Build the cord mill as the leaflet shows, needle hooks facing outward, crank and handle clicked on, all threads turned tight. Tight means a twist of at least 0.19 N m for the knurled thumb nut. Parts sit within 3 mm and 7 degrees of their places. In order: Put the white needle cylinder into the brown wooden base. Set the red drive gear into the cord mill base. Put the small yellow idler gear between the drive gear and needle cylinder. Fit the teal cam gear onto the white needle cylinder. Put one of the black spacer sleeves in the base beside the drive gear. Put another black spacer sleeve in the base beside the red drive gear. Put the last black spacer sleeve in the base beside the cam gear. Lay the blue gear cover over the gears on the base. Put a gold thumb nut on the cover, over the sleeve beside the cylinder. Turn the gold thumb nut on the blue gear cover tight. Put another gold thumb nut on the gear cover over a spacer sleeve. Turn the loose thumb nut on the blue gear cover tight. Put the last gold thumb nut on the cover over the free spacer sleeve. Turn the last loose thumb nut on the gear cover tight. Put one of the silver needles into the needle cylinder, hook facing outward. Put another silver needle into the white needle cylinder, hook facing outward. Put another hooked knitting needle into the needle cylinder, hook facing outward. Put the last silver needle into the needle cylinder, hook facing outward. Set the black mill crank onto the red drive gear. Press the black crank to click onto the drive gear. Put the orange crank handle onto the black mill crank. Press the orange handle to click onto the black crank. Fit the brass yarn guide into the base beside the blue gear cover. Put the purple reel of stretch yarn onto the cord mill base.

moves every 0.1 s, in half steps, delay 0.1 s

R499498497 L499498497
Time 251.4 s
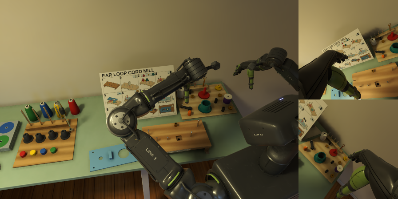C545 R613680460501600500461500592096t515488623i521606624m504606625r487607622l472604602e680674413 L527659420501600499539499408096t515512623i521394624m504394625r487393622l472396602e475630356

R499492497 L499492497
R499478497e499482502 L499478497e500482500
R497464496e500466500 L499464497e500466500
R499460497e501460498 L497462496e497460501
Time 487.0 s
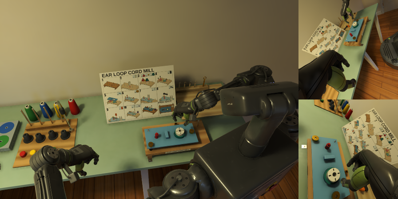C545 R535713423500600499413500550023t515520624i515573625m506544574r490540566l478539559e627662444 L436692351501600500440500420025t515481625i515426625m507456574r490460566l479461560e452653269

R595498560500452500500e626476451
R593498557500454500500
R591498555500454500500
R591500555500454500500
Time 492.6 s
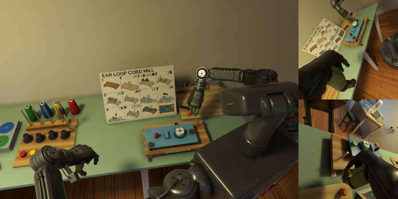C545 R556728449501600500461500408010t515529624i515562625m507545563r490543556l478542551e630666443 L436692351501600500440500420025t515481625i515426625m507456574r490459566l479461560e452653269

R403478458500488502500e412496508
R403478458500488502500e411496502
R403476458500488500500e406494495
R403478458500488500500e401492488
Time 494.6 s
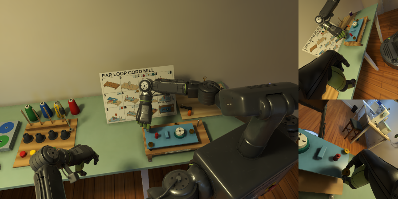C545 R492723422500600501488501401010t515529624i515562625m507545563r490543556l478542551e561666425 L435692351501600500440500420025t515481625i515426625m507456574r490459566l479461560e452653269

R504512499
R502510498
R502510498
hold
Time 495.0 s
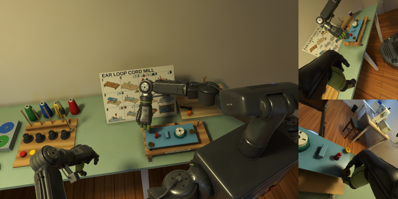C545 R492725422500600501487501401010t515528624i516561625m507545563r490543556l478542551e561667424 L436692351500600500440500420025t515481625i515426625m507456574r490459566l479461560e452653269

hold
R504500499i502486496r500501500
R504490499
R504482499
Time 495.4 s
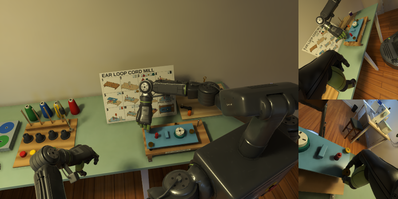C545 R492725422500600501487501401010t515529624i515562625m507545563r490543556l478542551e561667424 L435692351501600500439500420025t515481625i515426625m507456574r490459566l479461560e452653269

R504478499
R504482499i503483495
hold
hold
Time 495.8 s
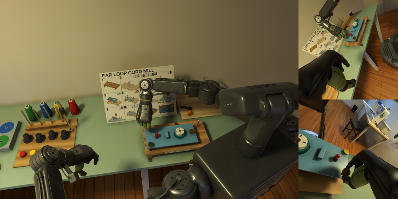C545 R492722422500600501488501401010t516529624i515562626m507545563r490543556l478542551e562665425 L436692351501600500440500420025t515481625i515426625m507456574r490460566l479461560e452653269

hold
R500506500496500499500
R500512500492500497500
R502512498
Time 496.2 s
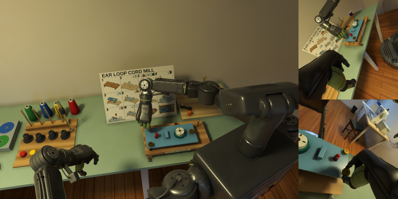C545 R492723422501600499487499401010t516529624i516562626m507545563r490543556l478542551e561666424 L436692351501600500440500420025t515481625i515426625m507456574r490460566l479461560e452653269

R502508498498500500500
R504506501
R504504499
hold
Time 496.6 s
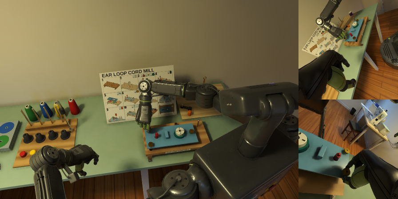C545 R492725422501600497487497401009t515529624i516562626m507545563r490543556l478542551e558668422 L436692351501600500440500420025t515481625i515426625m507456574r490459566l479461560e452653269

hold
hold
R504500499
hold
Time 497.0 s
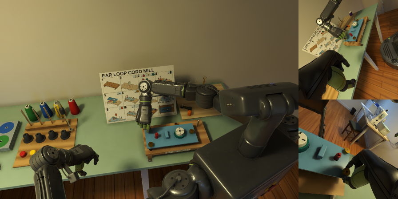C545 R492725422502600497487497401009t515529624i516562626m507545563r490543556l478542551e558668422 L435692351501600500440500420025t515481625i515426625m507456574r490459566l479461560e452653269

R504502501
R502504500
hold
hold
